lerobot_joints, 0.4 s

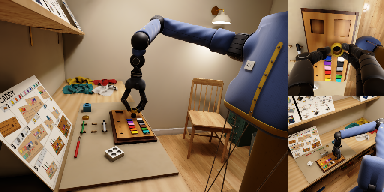R joints 108 43 -116 120 -73 4 -23, 659 -225 891, 1 -1 -100, -99 -14 -1, 30, tips 0 -27 176, 15 25 178, -15 28 178. Torso joints 658. Base. Camera 740 646 1237, -15 -94 -30, -99 13 8
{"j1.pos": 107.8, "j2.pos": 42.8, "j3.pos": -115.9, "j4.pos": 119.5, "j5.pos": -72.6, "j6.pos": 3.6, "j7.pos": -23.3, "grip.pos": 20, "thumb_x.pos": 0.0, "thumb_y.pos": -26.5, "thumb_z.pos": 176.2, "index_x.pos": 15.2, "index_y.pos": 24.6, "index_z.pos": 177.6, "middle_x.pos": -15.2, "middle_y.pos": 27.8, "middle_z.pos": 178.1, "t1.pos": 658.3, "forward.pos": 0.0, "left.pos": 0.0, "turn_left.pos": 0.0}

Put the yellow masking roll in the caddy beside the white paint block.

{"j1.pos": 107.6, "j2.pos": 42.8, "j3.pos": -115.8, "j4.pos": 119.4, "j5.pos": -72.4, "j6.pos": 3.8, "j7.pos": -23.5, "grip.pos": 11, "thumb_x.pos": 0.0, "thumb_y.pos": -20.4, "thumb_z.pos": 175.1, "index_x.pos": 15.2, "index_y.pos": 23.3, "index_z.pos": 177.4, "middle_x.pos": -15.2, "middle_y.pos": 19.8, "middle_z.pos": 176.1, "t1.pos": 658.3, "forward.pos": 0.0, "left.pos": 0.0, "turn_left.pos": 0.0}
